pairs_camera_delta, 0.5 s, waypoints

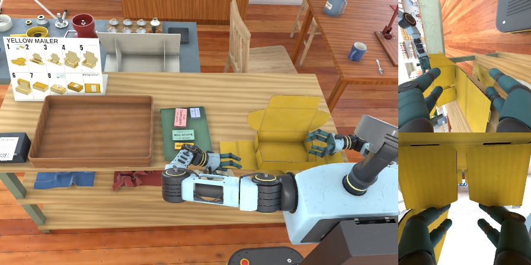R 490 47 1484, -100 2 -5, 5 78 -62, 46, tips 18 -31 131, 19 31 131, -19 31 131, -19 -31 131. L 138 153 1459, 85 29 44, -52 53 67, 80, tips 19 48 131, 19 -48 131, -19 -48 131, -19 48 131. Base. Camera 1275, 7 -60 -79

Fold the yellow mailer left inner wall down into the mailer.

R: position x=-1 y=+3 z=+5 rotation rx=-0.7 ry=-0.4 rz=+0.2 grip=+2 thumb thumb_x=+1 thumb_y=-4 thumb_z=+0 index index_x=+0 index_y=-1 index_z=+0 middle middle_x=+0 middle_y=-1 middle_z=+1 ring ring_x=+0 ring_y=+0 ring_z=+0 | L: position x=+14 y=-45 z=-44 rotation rx=+0.0 ry=-0.1 rz=+0.0 grip=-40 thumb thumb_x=+0 thumb_y=-9 thumb_z=+0 index index_x=+0 index_y=+9 index_z=+0 middle middle_x=+0 middle_y=+9 middle_z=+0 ring ring_x=+0 ring_y=-8 ring_z=+0 | base forward=+0 left=+0 turn_left=+0.0
